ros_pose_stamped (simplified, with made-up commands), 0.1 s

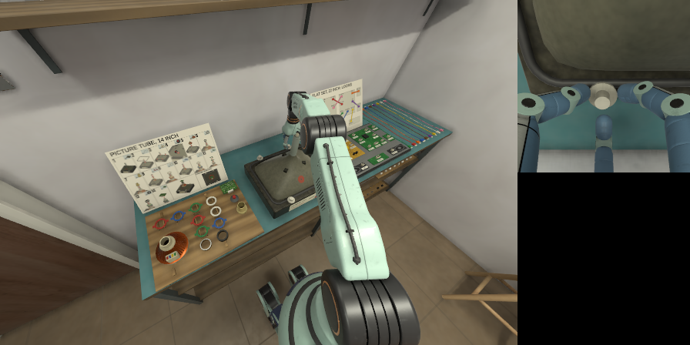R 600 -301 108, 1 0 -100, 49 87 0, 31, tips 0 -24 147, 20 12 146, -20 12 146. Base. Camera 42 175 739, 56 -29 -77, -46 -89 0
pose: {position: {x: 0.6001, y: -0.3011, z: 0.1080}, orientation: {x: 0.256, y: 0.967, z: -0.001, w: 0.003}}
gripper: {position: 0.0313}
thumb: {thumb_x: 0.0000, thumb_y: -0.0235, thumb_z: 0.1466}
index: {index_x: 0.0205, index_y: 0.0121, index_z: 0.1461}
middle: {middle_x: -0.0203, middle_y: 0.0120, middle_z: 0.1462}
base: {forward: 0.0000, left: 0.0000, turn_left: 0.000}

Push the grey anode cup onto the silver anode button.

pose: {position: {x: 0.5998, y: -0.2981, z: 0.1264}, orientation: {x: 0.258, y: 0.966, z: -0.001, w: 0.003}}
gripper: {position: 0.0315}
thumb: {thumb_x: 0.0000, thumb_y: -0.0229, thumb_z: 0.1460}
index: {index_x: 0.0201, index_y: 0.0118, index_z: 0.1454}
middle: {middle_x: -0.0205, middle_y: 0.0117, middle_z: 0.1457}
base: {forward: -0.0001, left: 0.0000, turn_left: 0.000}
